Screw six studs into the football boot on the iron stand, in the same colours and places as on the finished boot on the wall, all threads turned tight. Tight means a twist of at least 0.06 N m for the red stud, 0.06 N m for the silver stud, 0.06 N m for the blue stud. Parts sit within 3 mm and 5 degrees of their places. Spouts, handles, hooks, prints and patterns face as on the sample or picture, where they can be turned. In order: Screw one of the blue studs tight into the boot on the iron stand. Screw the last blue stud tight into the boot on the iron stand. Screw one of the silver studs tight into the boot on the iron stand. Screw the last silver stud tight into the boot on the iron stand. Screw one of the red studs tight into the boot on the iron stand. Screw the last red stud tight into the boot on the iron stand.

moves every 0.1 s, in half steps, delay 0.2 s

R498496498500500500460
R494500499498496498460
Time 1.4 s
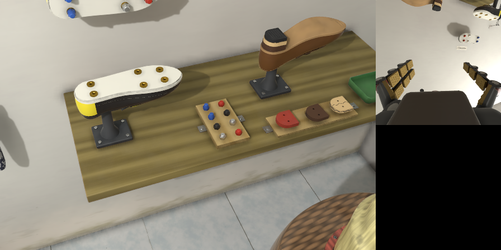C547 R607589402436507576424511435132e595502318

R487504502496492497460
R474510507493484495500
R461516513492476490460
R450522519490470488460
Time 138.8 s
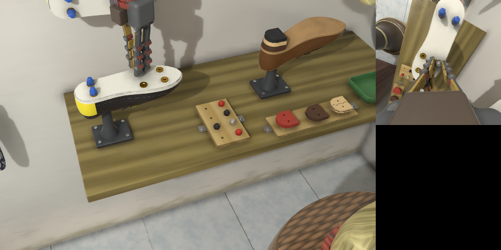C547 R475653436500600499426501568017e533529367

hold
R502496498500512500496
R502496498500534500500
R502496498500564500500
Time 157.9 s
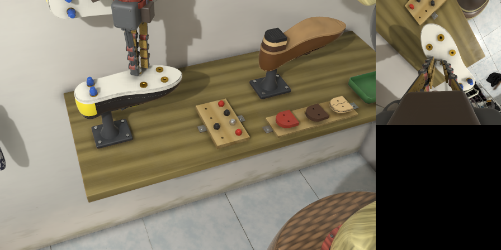C547 R475654436501600500474500403023e532530367

R523448488502452500500
R547444476502438500500
R576450473500426500503
R597466479500418500500
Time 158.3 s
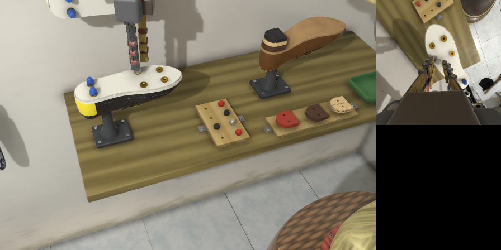C547 R476648435500600500493500400023e535526364

R610486486500416498500
R612502490500416498500
R609518492498416498500
R607530495500416498500
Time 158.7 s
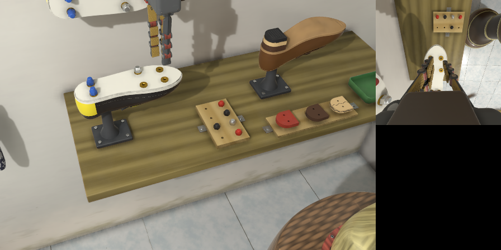C547 R497641431499600501553501415026e549516356

R603544495500416498500
R596554496500414498500
R586568498500414498500
R575578500500416498500
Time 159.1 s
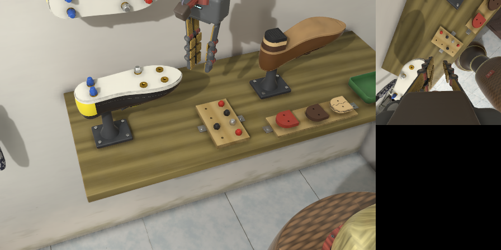C547 R515648430499600501588501452026e556515355

R561590499500426498500
R547594499502438498500
R533590498502454498500
R521580498502468498500
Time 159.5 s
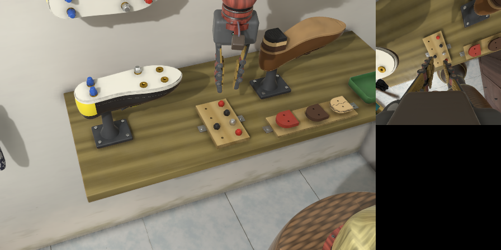C547 R530664430499600499600501508026e559520362

R511560498502482498500
R505544497
R500524500
R500512498
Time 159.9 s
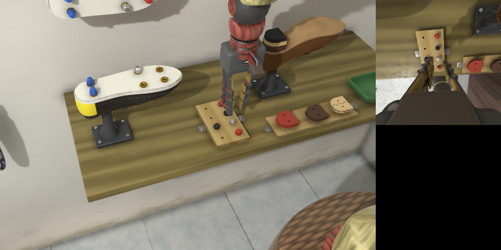C547 R535681430500600500595500533026e558528370

hold
hold
hold
R502510498500498502500
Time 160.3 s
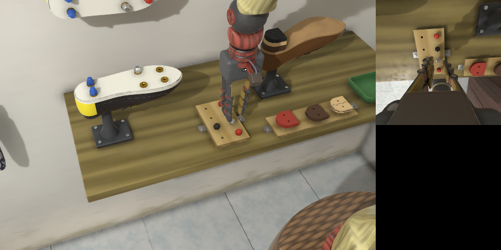C547 R535685430500600500594500533026e557530372

R502524498
R502532498500496500500
R500528500
R500520498
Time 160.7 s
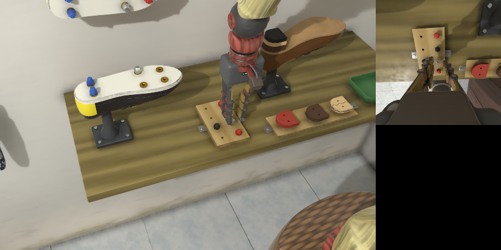C547 R535689430500600500594500535026e556533375

R502510498
R502502498
hold
hold
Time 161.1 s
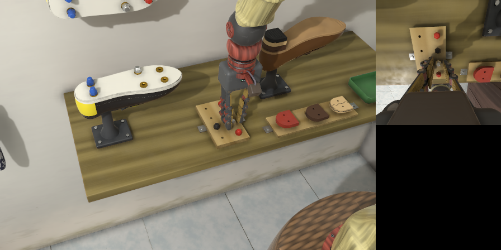C547 R535692430500600500594500535026e555535376

hold
hold
R502496500500500500483
hold
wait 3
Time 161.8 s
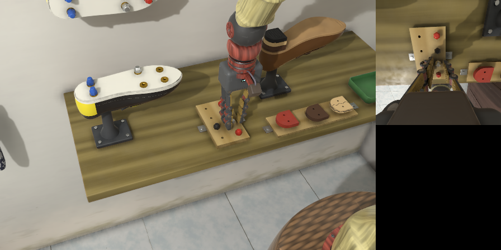C547 R535692430500600500594500535023e555535376

hold
hold
hold
hold
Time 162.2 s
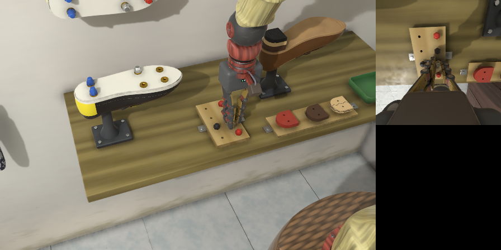C547 R535692430500600500594500535015e555535376

hold
R500484498
R500466498500498500500
R500438498500484500500
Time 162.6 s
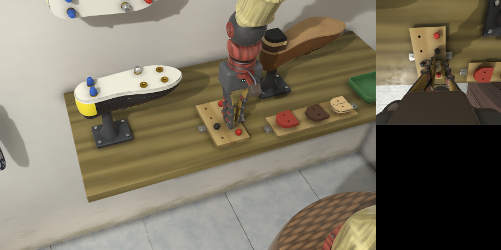C547 R535692430500600500594500535015e555534376

R499420496500464500500
R492402499500440500500
R484396497500420500500
R472394497498404500500
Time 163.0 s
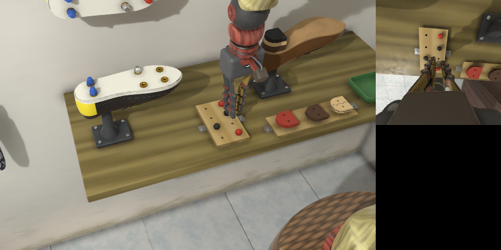C547 R534677430499600501583500556015e558525368

R462398495498396498500
R448404494500394498500
R436412492500392500500
R425424490498392500500
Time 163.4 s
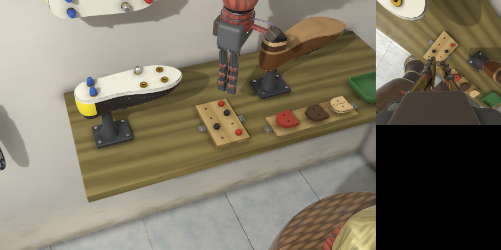C547 R529659429500600500536500593015e559518360

R414434490500394500500
R406448491500394500500
R402458490500394502500
R398474489500392502500
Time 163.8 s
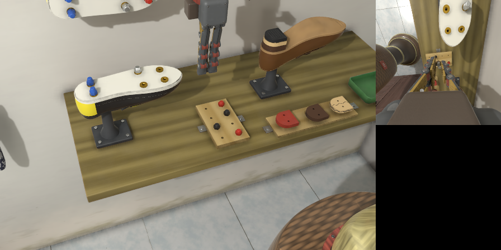C547 R512645427501600500462500592015e556514354

R401486488500394502500
R409500487500406502500
R422506492500422502500
R444514494500442502500
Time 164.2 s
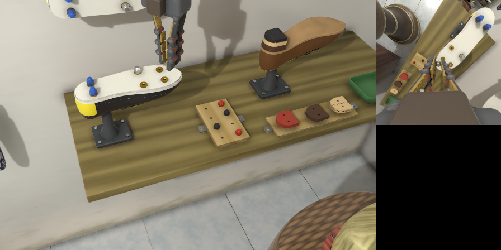C547 R491640425501600500409501542015e547516354

R464516495500460502500
R482512497500478502500
R494506497
R500502498
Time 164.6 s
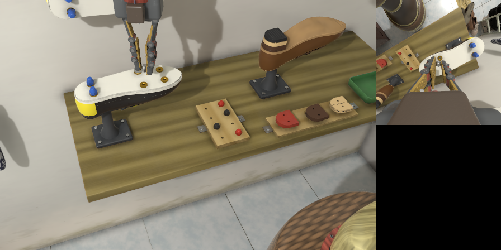C547 R480644424501600499400501504015e539520357

hold
hold
R502498500
hold
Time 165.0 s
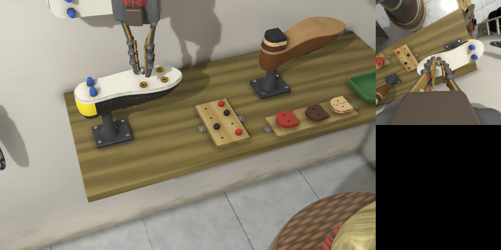C547 R479645424501600499400501503015e539520357

hold
R502510498
R502524498
R502532498
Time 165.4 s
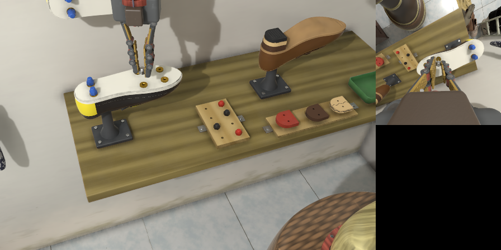C547 R479645424501600499400501504015e538521357

R502528500
R502518498
R502512498
R502504498
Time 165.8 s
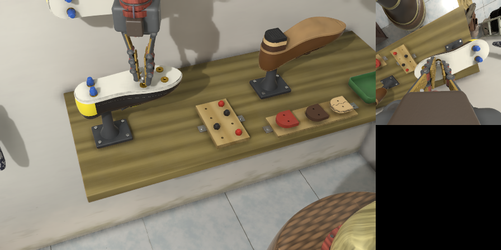C547 R479652424501600499400501504015e537523359

R504502499
R502502498
hold
hold
R502502498500524500500
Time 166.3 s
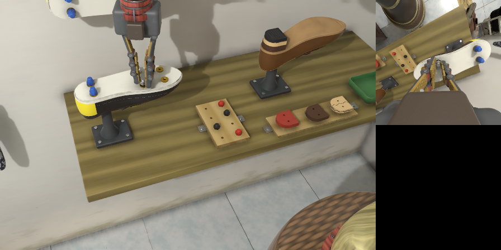C547 R479653424501600499400501504015e536524359

R502502498500550500500
R502502498500582500500
R502502498500604500500
R502502498500616500500
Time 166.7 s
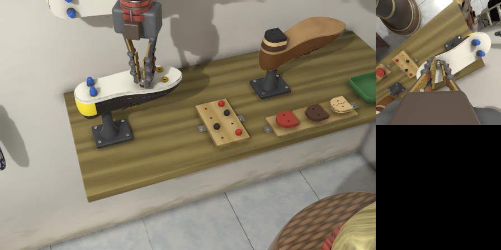C547 R479653424500600499406501534015e536524359

R502502500500620502500
R502502500500620502500
R502500500500620500500
R502500500500620500500
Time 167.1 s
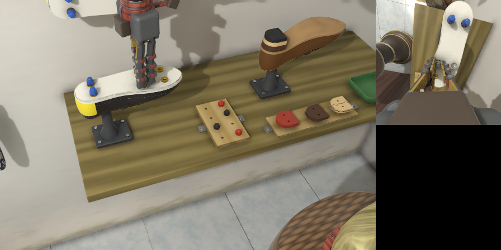C547 R479653424500600500452500588015e536524359

R502500500500620502500
R502500500500620502500
R502500500500620502500
R502500500500618502500
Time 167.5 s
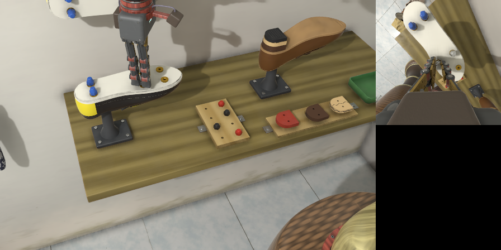C547 R479653424500600500542500591015e536524359

R502500500500618502500
R502500500500620502500
R502500500500620502500
R502500500500620502500
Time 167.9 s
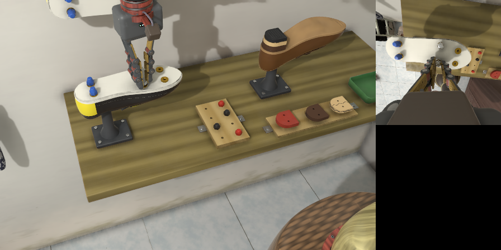C547 R479653424500600500595500530015e536524359

R502500500500620502500
R502500500500620502500
R504500501500620500500
R504500501500620500500
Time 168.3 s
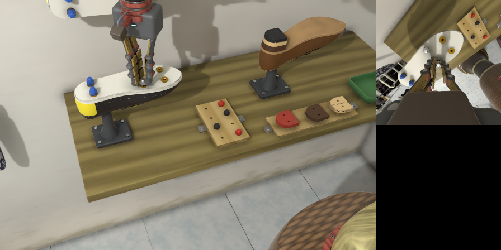C547 R479653424500600500591500458014e536524359

R502500500500620500500
R502500500500620502500
R502500500500616502500
R502500500500596500500
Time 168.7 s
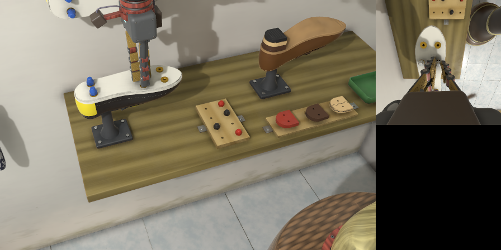C547 R479653424501600500530500405014e536524359

R502500500500572500500
R502500500500540500500
hold
hold
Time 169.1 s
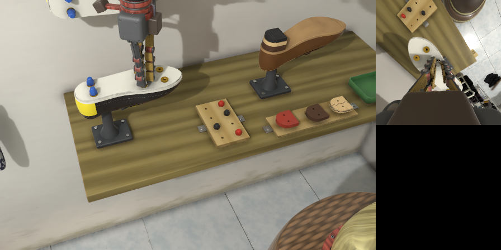C547 R479653424501600500470500405014e536524359

hold
R502496498
hold
hold
hold
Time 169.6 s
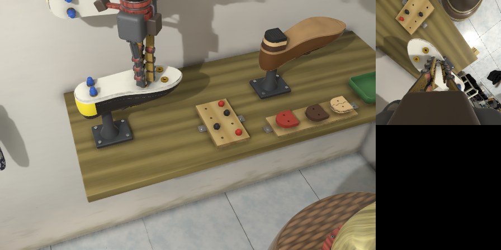C547 R479653424501600500467500405014e536524359

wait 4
R502496498500500500510
R502496498500500500508
hold
hold
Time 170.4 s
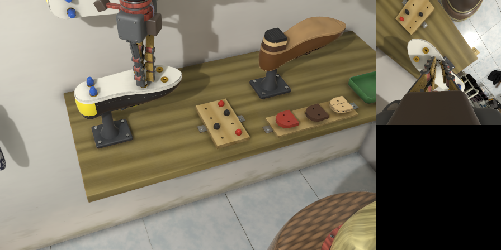C547 R479653424501600500467500405014e536524359

hold
hold
R504498499500494502500
R504498501500470502500
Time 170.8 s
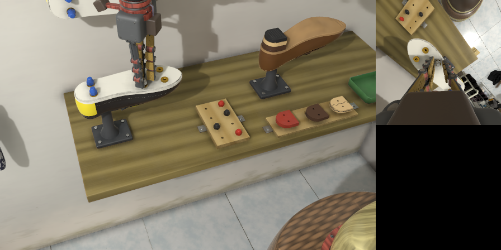C547 R479653424501600500467500405023e536524359

R502498500502442500500
R502498500502412500500
R502496498500394500500
R502496498500384500500
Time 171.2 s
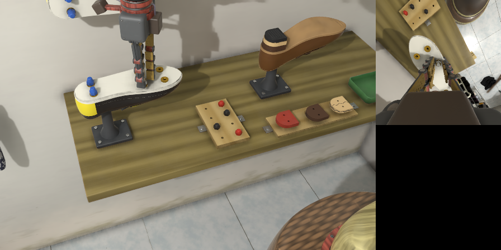C547 R479653424500600500487500401022e536524359

R502496500502382500500
R502496498502382500500
R504494499500382500500
R504494499500382500500
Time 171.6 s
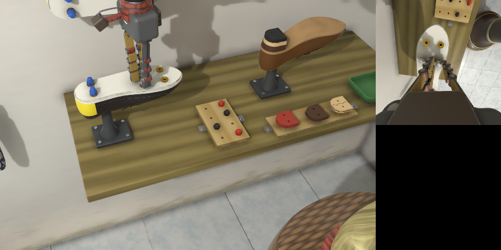C547 R479653424500600500561500421022e536523359

R504496501500382500500
R502496498502382500500
R502496498502382500500
R502494498502382500500
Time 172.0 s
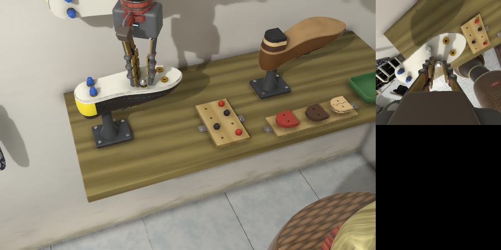C547 R479653424500600500600500502022e537523359

R504496499500382498500
R502496498500382498500
R502498498500382500500
R502496500500382500500
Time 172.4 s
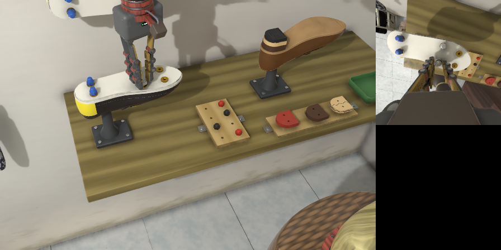C547 R479652424499600500573500568022e537523359

R504496501502382500500
R502496498502382500500
R502496498500382500500
R502496498500382500500
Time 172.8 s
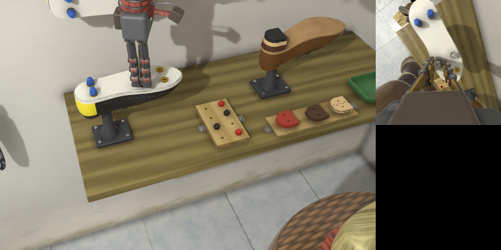C547 R479653424500600500499500600022e537523359

R502496500502382500500
R504496499502382500500
R504496499500386500500
R502496498500402500500
